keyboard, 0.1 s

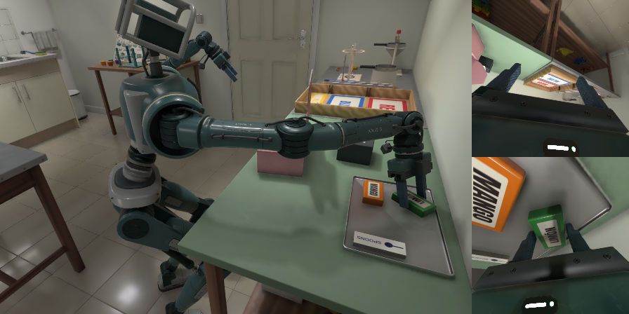R 456 487 604, 15 93 -32, 90 1 43, 59. L -21 301 1341, 62 79 0, 0 -1 100, 110. Base. Camera 1312, -2 48 88, 100 5 0

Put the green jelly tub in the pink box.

R> x3
